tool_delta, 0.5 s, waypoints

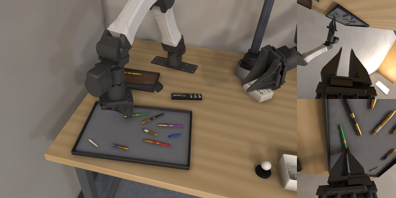R -63 582 614, -4 100 -1, 22 -1 -98, 6. L 291 453 597, -93 27 -26, 30 13 -95, 26. Camera 1398, 0 64 77, 100 0 0

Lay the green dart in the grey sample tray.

R500503500498500500515 L500500500498500495500
